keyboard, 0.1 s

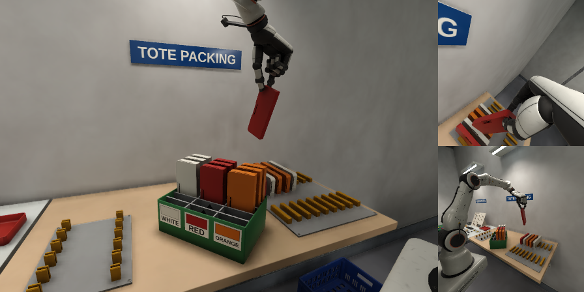R 169 -26 813, 2 99 12, 81 -8 58, 4, tips 21 48 176, 22 84 178, 9 64 90, -14 61 80, -31 59 73. Base. Camera 395, 0 24 97, 100 -2 0

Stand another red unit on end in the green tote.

> a15 r5 s18 k1 q2 l1 x4
